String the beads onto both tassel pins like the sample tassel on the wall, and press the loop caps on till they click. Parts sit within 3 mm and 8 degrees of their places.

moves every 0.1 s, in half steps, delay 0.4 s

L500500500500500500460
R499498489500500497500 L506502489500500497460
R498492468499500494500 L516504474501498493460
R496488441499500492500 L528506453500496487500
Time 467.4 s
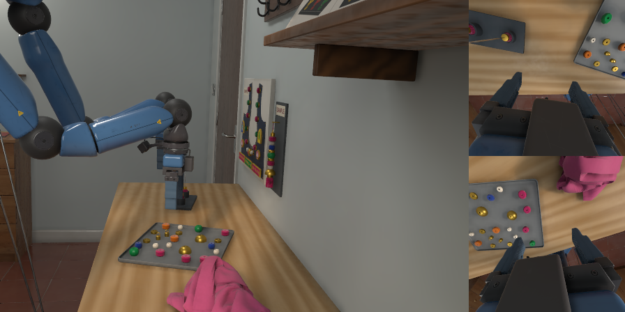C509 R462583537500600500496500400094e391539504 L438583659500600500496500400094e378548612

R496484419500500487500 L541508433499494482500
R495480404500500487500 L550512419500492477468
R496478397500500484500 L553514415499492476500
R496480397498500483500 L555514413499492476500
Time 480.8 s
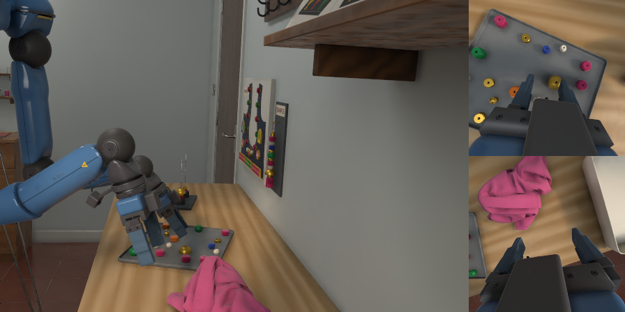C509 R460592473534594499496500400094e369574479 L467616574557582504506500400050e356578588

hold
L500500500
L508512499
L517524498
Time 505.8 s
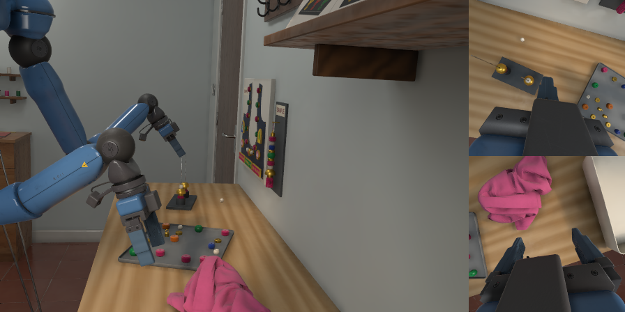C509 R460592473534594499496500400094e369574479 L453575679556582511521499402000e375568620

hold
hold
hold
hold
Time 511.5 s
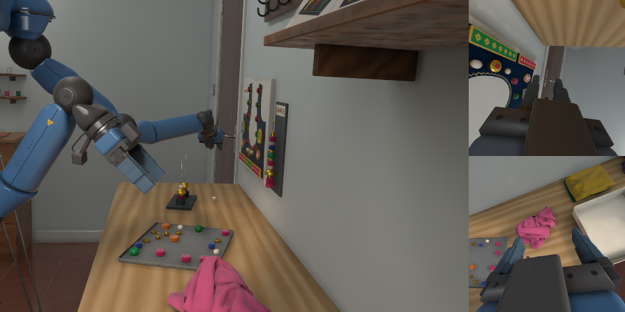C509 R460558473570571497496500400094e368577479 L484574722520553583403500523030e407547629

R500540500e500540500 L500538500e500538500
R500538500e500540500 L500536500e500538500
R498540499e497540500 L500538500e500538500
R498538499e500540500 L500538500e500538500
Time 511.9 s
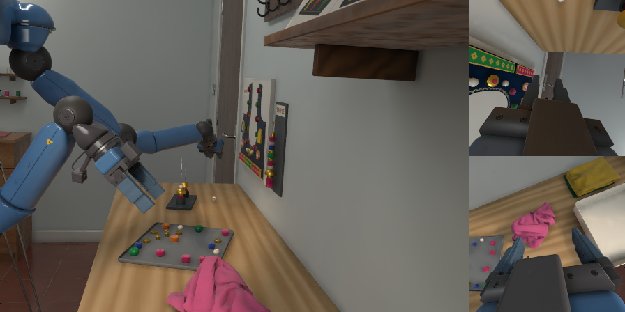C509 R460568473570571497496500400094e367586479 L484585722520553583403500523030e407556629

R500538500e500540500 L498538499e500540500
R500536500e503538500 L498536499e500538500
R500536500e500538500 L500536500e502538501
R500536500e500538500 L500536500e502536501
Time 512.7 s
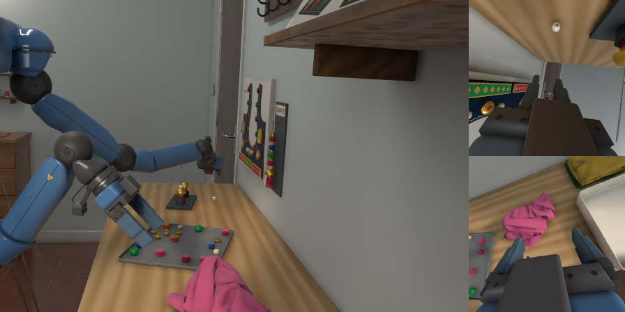C509 R460585473570571497496500400094e367603479 L484602722520553583403500523030e407573629

R498534499e503538500 L498534499e500538500
R498528499e508538499 L498528499e502538501
R499518502e510528500 L500518500e502528501
hold
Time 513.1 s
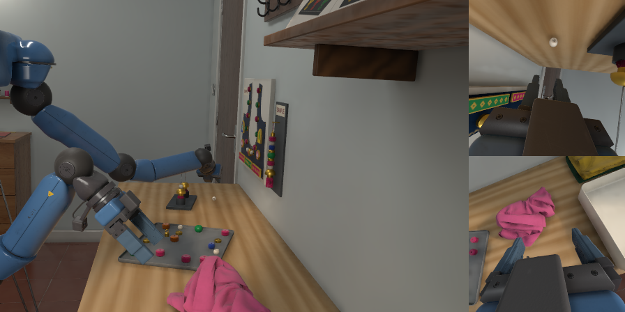C509 R460593473570571497496500400094e367611479 L484610722520553583403500523030e407581629

R500500500
hold
hold
hold
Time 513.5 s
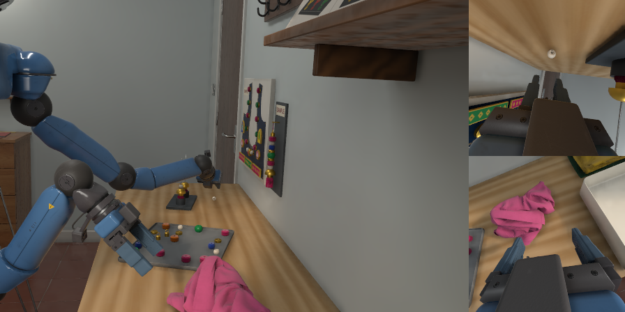C509 R460596473570571497496500400094e369617479 L484613722520553583403500523030e407587629

L500516503
L499530507
L501538511
L501542511499502502500
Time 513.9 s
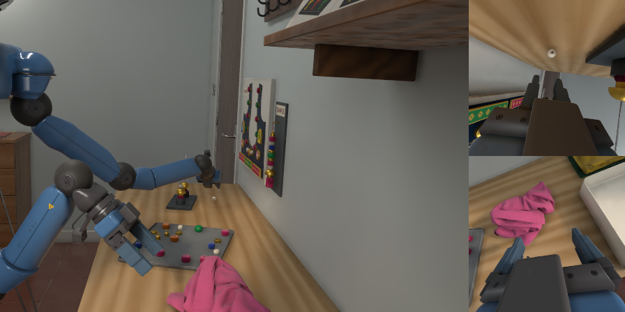C509 R460596473570571497496500400094e369617479 L484613722520553583403500523030e407587629

L501540508
L501532508
L502522507
L499516504
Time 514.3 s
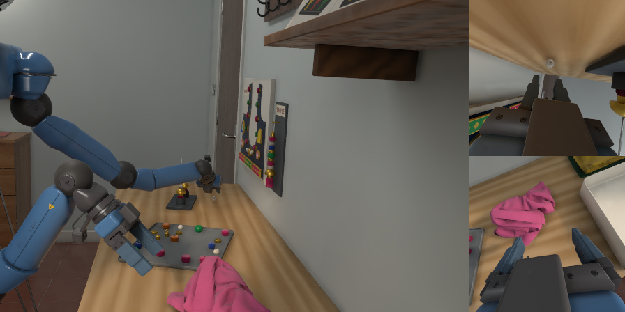C509 R460596473570571497496500400094e369617479 L484621724520553582403500524030e407586630

L499510502
hold
hold
L500498500500500500480
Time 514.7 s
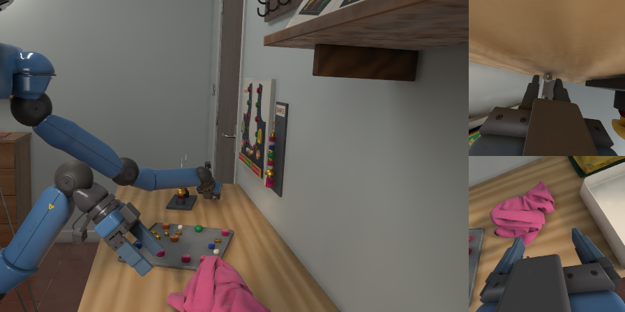C509 R460596473570571497496500400094e368617479 L484627726520553582403500524030e408583632

hold
hold
hold
hold
hold
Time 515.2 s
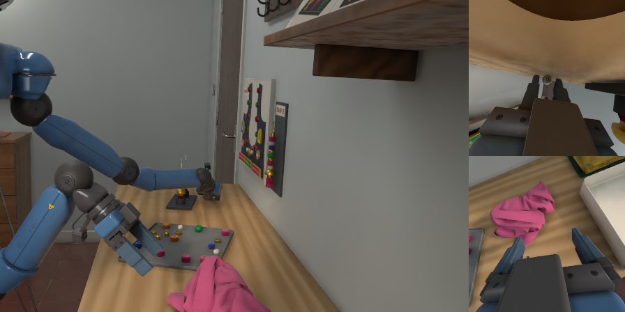C509 R460596473570571497496500400094e368617479 L485627726520553582403500524029e408583632

L500500500500500500493
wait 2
R500496500 L500496500
R500488500e500490500 L500488500e498492499
R500476500e497476500 L500476500e500476500
R498464499e497464500 L500464500e500462500
R498456499e500458500 L498454499e498460499
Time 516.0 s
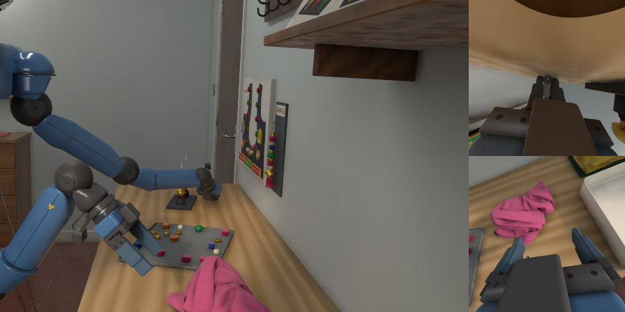C509 R460596473570571497496500400094e369617479 L485627726520553582403500524016e409583632

R498448499e508456499 L498446499e498462499
R500448500e508456499 L500450500e498462499
R500456500e503458500 L500458500e500460500
R500460500e497460500 L500460500e500460500
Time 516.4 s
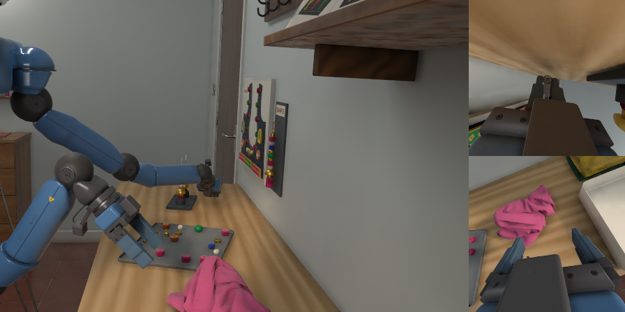C509 R460590473570571497496500400094e369610479 L485621726520553582403500524016e408576632

R500460500e497460500 L500458500e500460500
R500462500e497460500 L500460500e500460500
R500460500e497460500 L500460500e500462500
R500460500e499460502 L498460499e498462499
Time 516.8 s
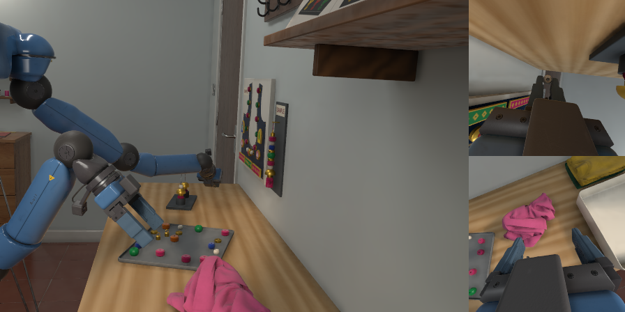C509 R460578473570571497496500400094e370600479 L485609726520553582403500524016e408567632

R500460500e497460500 L498460499e498460499
R498458499e497460500 L500458500e500458500
R498458499e500460500 L500458500e500458500
R500460500e497460500 L500460500e500460500
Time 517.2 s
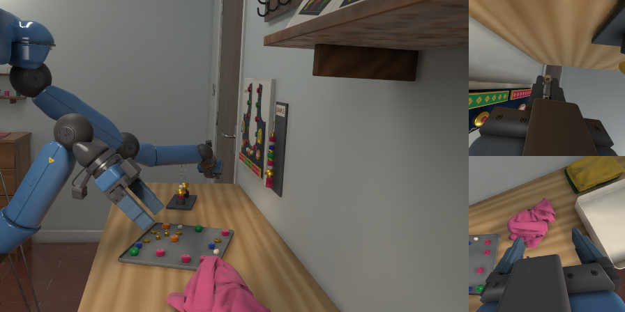C509 R460569473570571497496500400094e370591479 L485600726520553582403500524016e408559631

R500460500e497460500 L500462500e500460500
R499462502e496460502 L500462500e500460500
R500470500e489462501 L499468502e500458500
R500480500e489472501 L499480502e502468501
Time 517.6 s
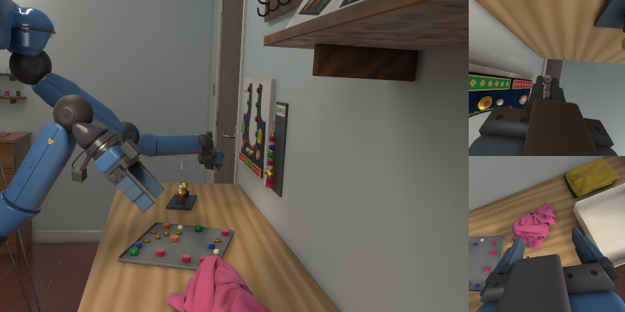C509 R460561473570571497496500400094e370582479 L485591726520553582403500524016e408549632

Re494488501 Le500486500
hold
hold
L501498498
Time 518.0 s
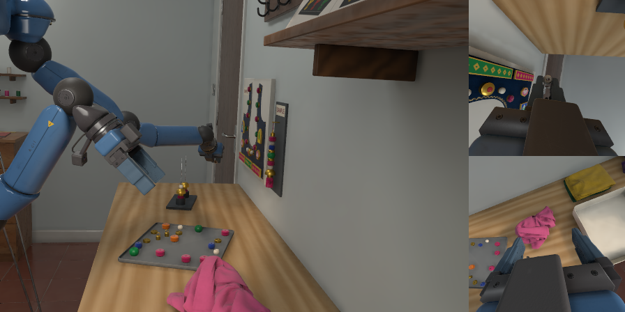C509 R460554473570571497496500400094e369575479 L485585726520553582403500524016e409541632

hold
L498496499
L497490500497496495500
L497486500492490491500
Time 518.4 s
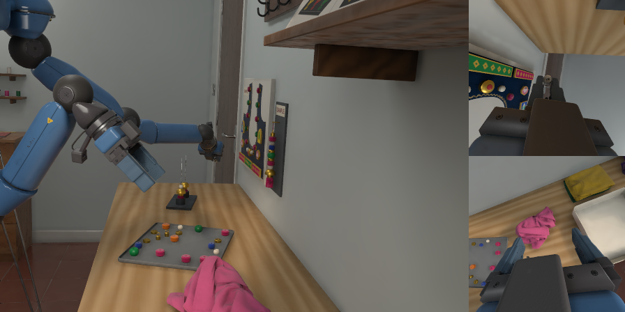C509 R460554473570571497496500400094e369575479 L485585726520553582403500524016e409541632

L496480499486486486500
L494476495483482483500
L491476495479478481500
L488478496479478478500
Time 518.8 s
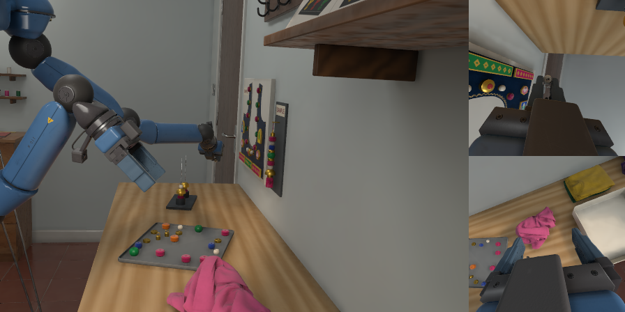C509 R460554473570571497496500400094e369575479 L484583726519555581402504520016e409540632

L485480496481478479500
L485482496479478481500
L485482496479478481500
L484484497481478479500
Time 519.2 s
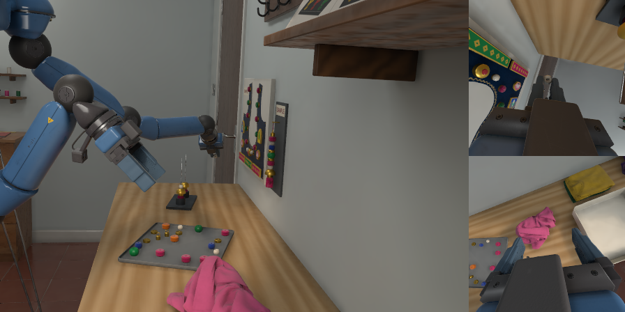C509 R460554473570571497496500400094e369575479 L483578725516564575402520504016e409539633

L483486496479478478500
L481488495478478480500
L480490497479478481500
L480490497481478479500
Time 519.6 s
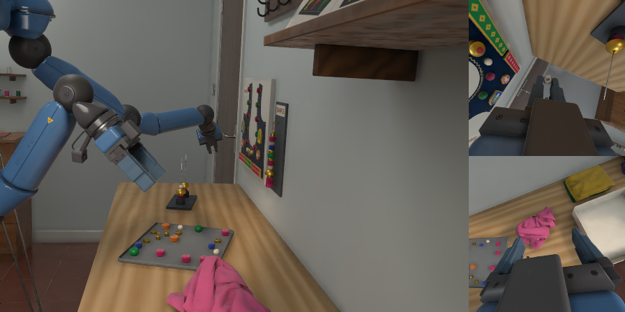C509 R460554473570571497496500400094e369575479 L479575724514572567407534483016e408538635

L481492495479478478500
L478494495478478480500
L478496495479478481500
L478498495481478479500
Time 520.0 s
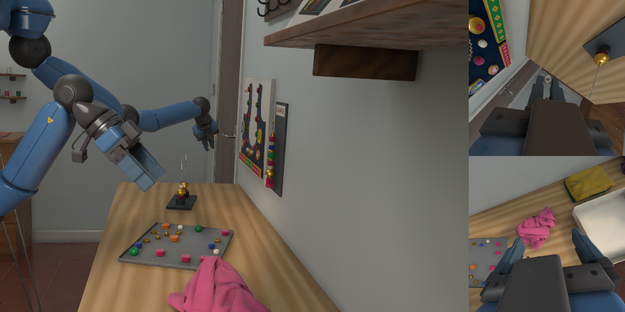C509 R460554473570571497496500400094e369575479 L476573723516579559416543465016e406539638

L478498495481480479500
L477498497479480481500
L477498497478478480500
L478500495479478478500
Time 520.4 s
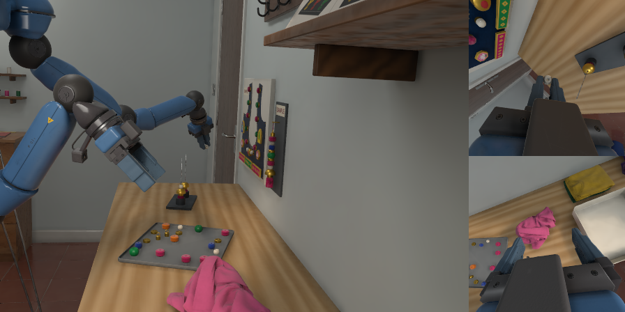C509 R460554473570571497496500400094e369575479 L471572722520585548434548443016e402540640

L477502497481478479500
L477502497479478481500
L480500497478478480500
L480502497479478478500
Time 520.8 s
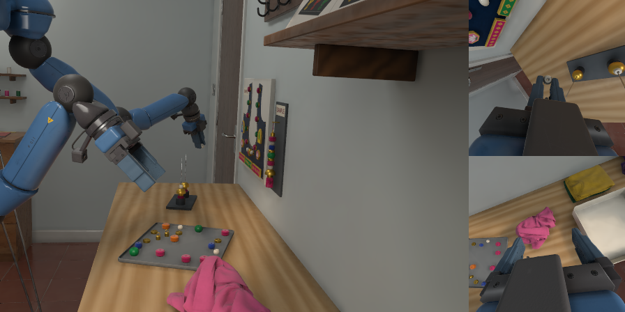C509 R460554473570571497496500400094e369575479 L466571721526588539450547428016e398542642

L480504497481478479500
L480506497479478481500
L481504498479480481500
L481506498479480478500
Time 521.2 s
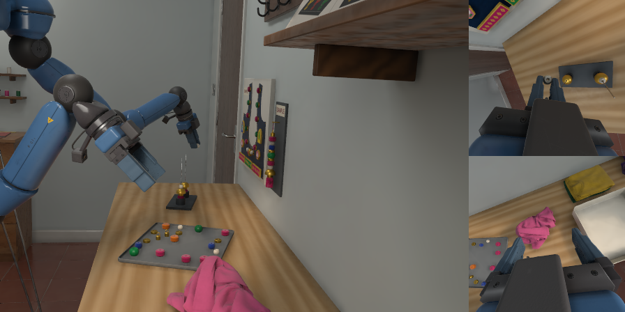C509 R460554473570571497496500400094e369575479 L462572720534589530470541414016e393545644

L484504497479478478500
L484506500481478479500
L486506499481478479500
L487506500481478479500
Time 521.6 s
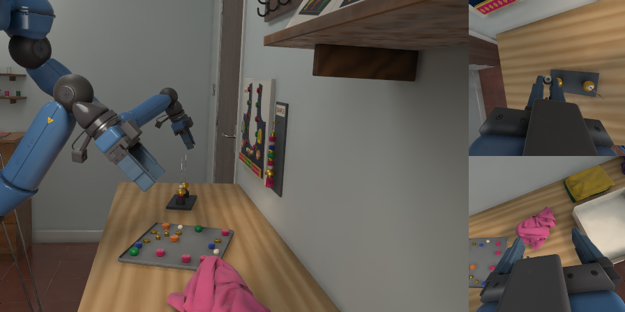C509 R460554473570571497496500400094e369575479 L457573720545586522493528404016e387548644

L490506500479480481500
L490504500481482482500
L493504499487486487500
L496504499492492491500
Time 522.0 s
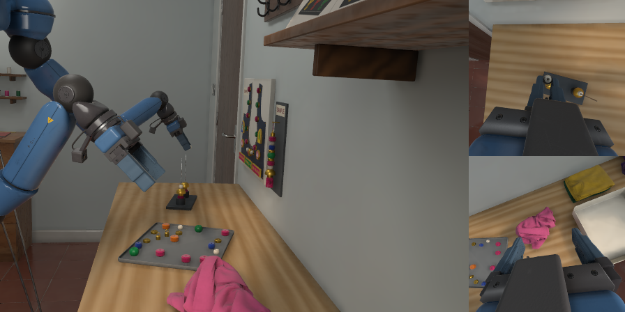C509 R460554473570571497496500400094e369575479 L454574719554582519511515402016e382552644

L500500500497496495500
hold
hold
L500502500
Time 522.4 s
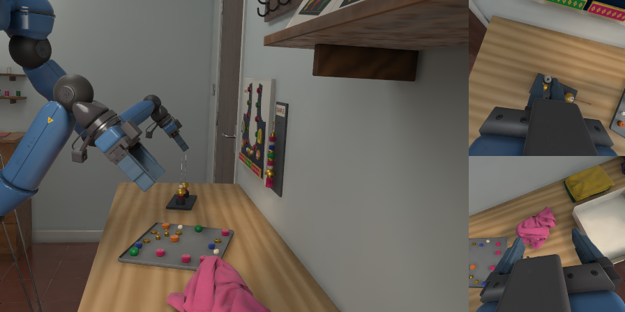C509 R460554473570571497496500400094e369575479 L452576719561577516524500403016e379553643

L497514500
L496526502
L497526500
L500526500
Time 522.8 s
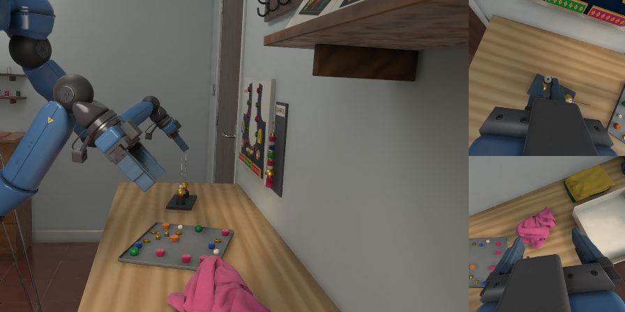C509 R460554473570571497496500400094e369575479 L452576720562577516525500403016e379554643

L500540500
L500558500
L498574499
L500582500
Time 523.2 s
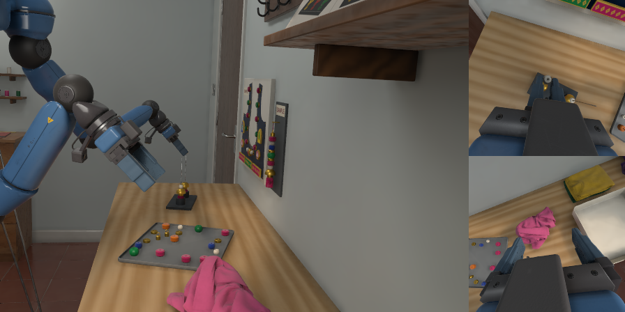C509 R460554473570571497496500400094e369575479 L452581720562577516525500403016e378555642

L500582500
L498574499
L498552499
L498532499502500501514
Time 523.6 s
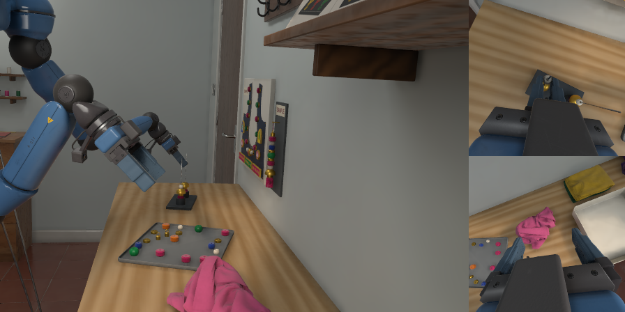C509 R460554473570571497496500400094e369575479 L452599720562577516525500403016e377556641

L500514500
L500504500500500500500
hold
hold
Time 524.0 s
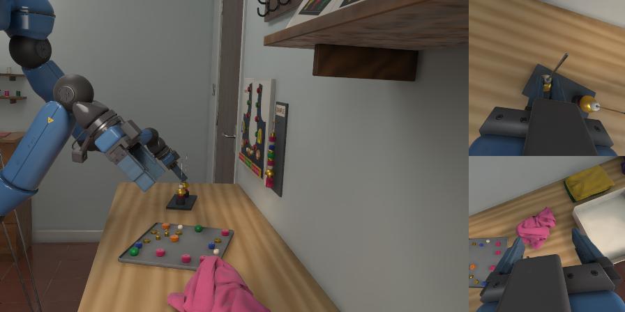C509 R460554473570571497496500400094e369575479 L452610720562577516525500403016e377556641

hold
hold
hold
L479496494
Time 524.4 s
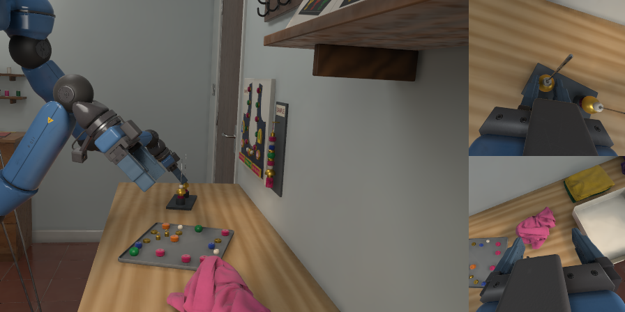C509 R460554473570571497496500400094e369575479 L452610720562577516525500403030e377556641

L456492488
L433490475
L421488457500500500509
L437494429
L466500406
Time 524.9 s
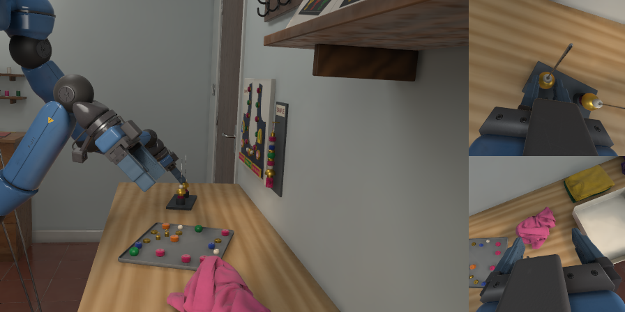C509 R460554473570571497496500400094e369575479 L448609719562577516525500403030e374559638

L488506393
L502508389
L514510390
L524510394498502499500
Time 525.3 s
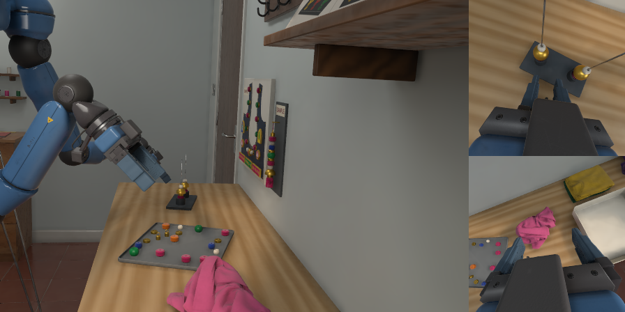C509 R460554473570571497496500400094e369575479 L434608701562577517525501403039e364570623

L537508399499506502500
L554508405499506502500
L566508412499508502500
L574510418497508503500
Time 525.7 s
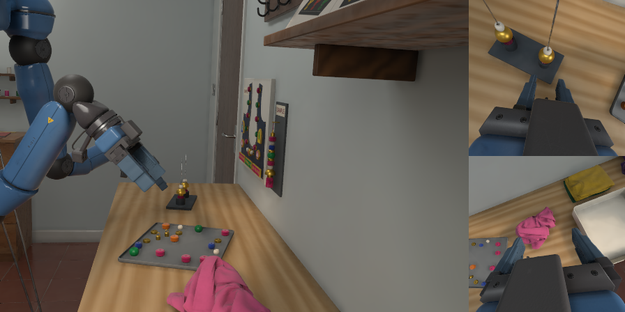C509 R460554473570571497496500400094e369575479 L438610677562577516524500403039e358576604

R500500500 L577508421497508503500
L577508421500510503500
L577506421500510503500
L574506421499508502500
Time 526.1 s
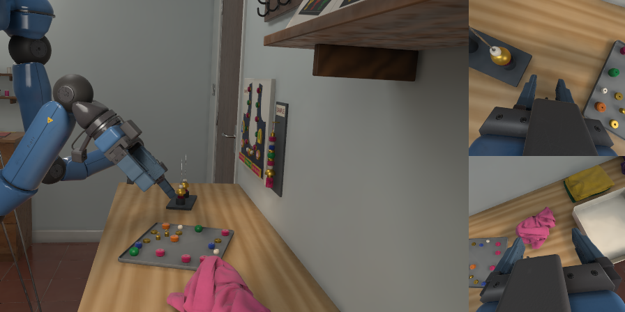C509 R460554473570571497496500400094e369575479 L453612658560579512519500402039e358577598

L574506421499508502500
L575508419499508502500
L577508421499508502500
L575508422499508504500
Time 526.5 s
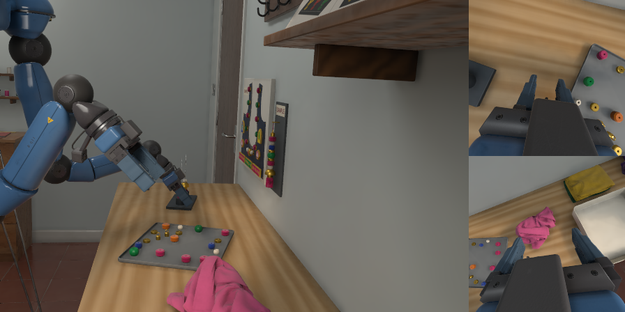C509 R460554473570571497496500400094e369575479 L468613643560580508513500401039e364576598

L571506424500508503500
L568504429499508502500
L551504446499506502500
L534502464500504500500
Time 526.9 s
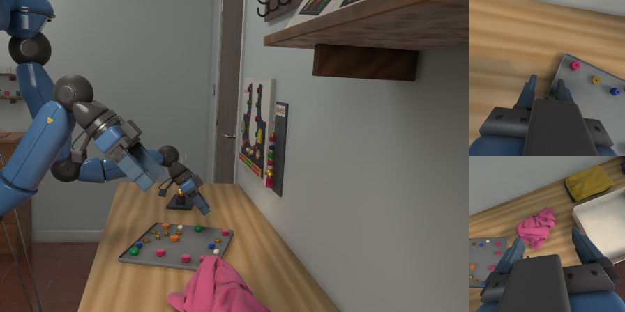C509 R460554473570571497496500400094e369575479 L484615626558581505508500400039e375574598

L515502481
L504498495500502500500
hold
hold
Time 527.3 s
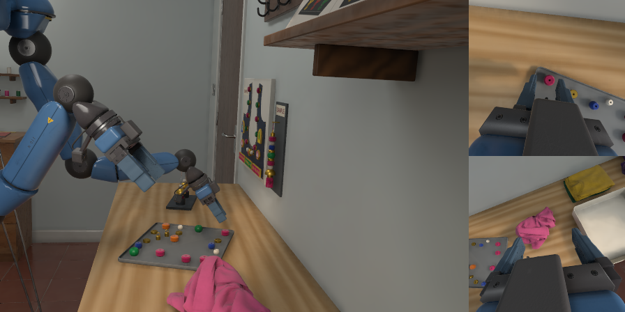C509 R460554473570571497496500400094e369575479 L497616613557582502503500400039e384570596

L507512501
L516526503
L514536501
L507538501
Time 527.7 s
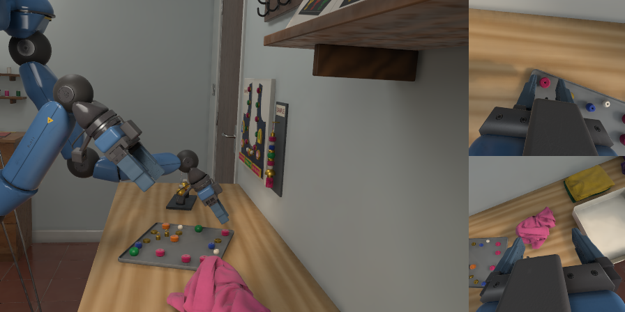C509 R460554473570571497496500400094e369575479 L497617613557582502503500400039e385570596

L500532500
L500522500500500500461
L500512500
hold
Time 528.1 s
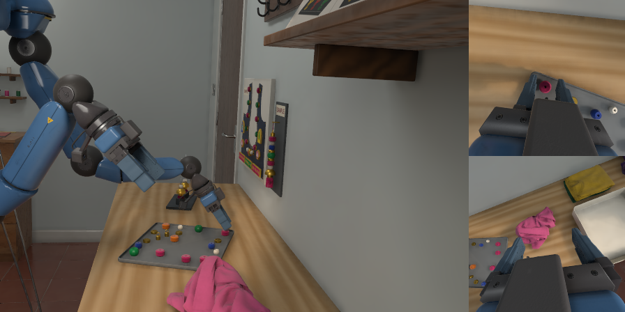C509 R460554473570571497496500400094e369575479 L500624613557582502502500400039e388569597

hold
hold
hold
hold
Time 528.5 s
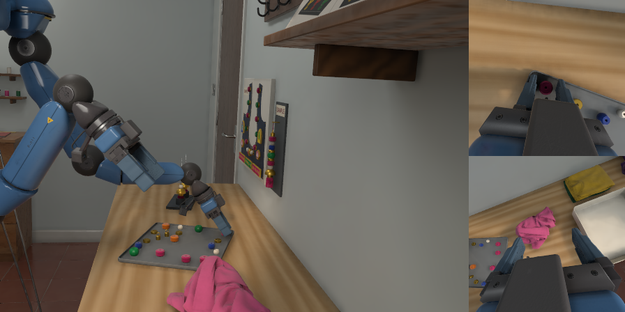C509 R460554473570571497496500400094e369575479 L500627613557582502502500400031e388569597

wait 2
L500480500
L497458503
L489438517500498500500
L480428535500496500500
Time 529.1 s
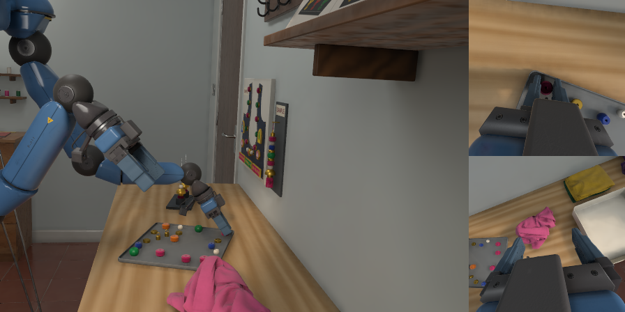C509 R460554473570571497496500400094e369575479 L500627613557582502502500400026e388569597

L466432558500494500500
L458442574500494500500
L455450582500494500500
L455452582500492500500
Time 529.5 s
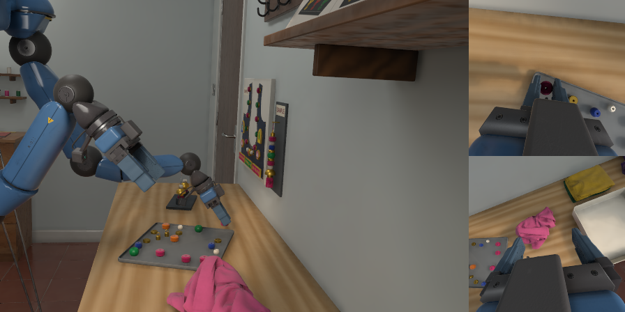C509 R460554473570571497496500400094e369575479 L496613618557582503504500400026e386570598

L455450582500492500500
L453450580500492500500
L453450580499492502500
L455450582499494502500
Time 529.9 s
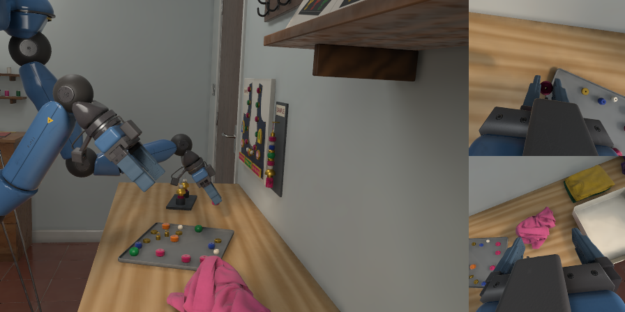C509 R460554473570571497496500400094e369575479 L486601636557582506510500400026e381571602

L454448583502494501500
L454450583502492501500
L455450582500492500500
L455450582500492500500
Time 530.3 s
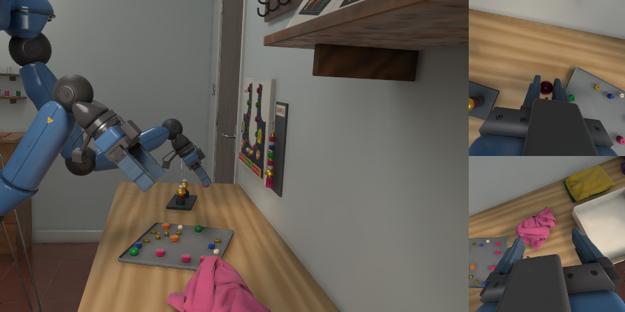C509 R460554473570571497496500400094e369575479 L476590654557582508515500401026e380570608

L452452582500492500500
L452456582500494500500
L454468583500494500500
L456482577
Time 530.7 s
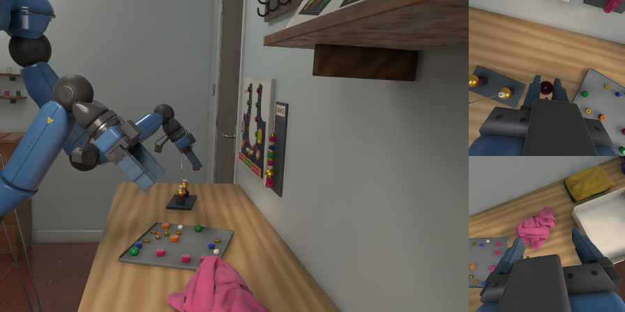C509 R460554473570571497496500400094e369575479 L466579672556582512521500402026e380568616

L465494562
L477500541502498501500
L488500518
L496500505
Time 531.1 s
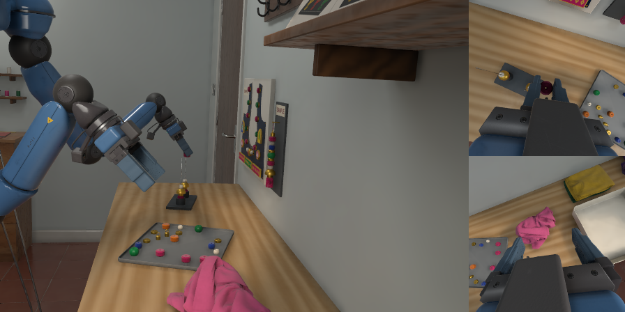C509 R460554473570571497496500400094e369575479 L457573688556582513524499403026e379564626

hold
hold
L498510499
L498522499
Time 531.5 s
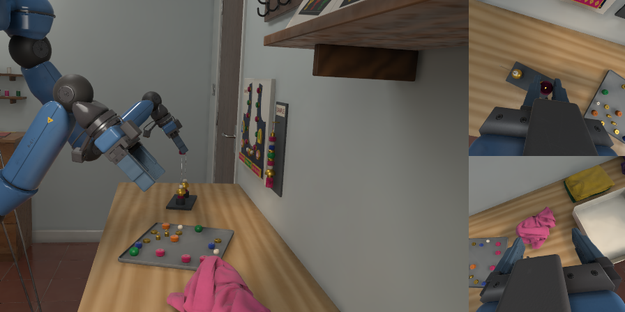C509 R460554473570571497496500400094e369575479 L454574693555582514525500403026e379563629

L500524500
L500524500
L501538498
L500554500
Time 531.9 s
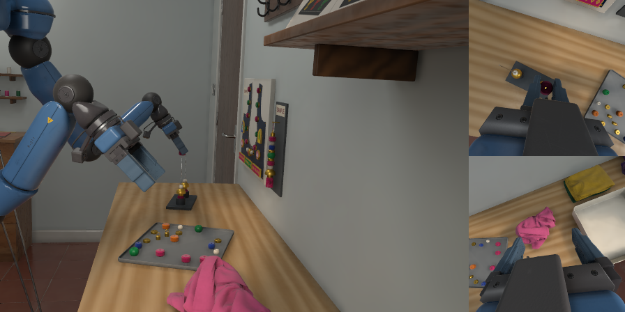C509 R460554473570571497496500400094e369575479 L454577693555582514525500403026e378564628

L498570499
L498578499
L500576500
L500564500
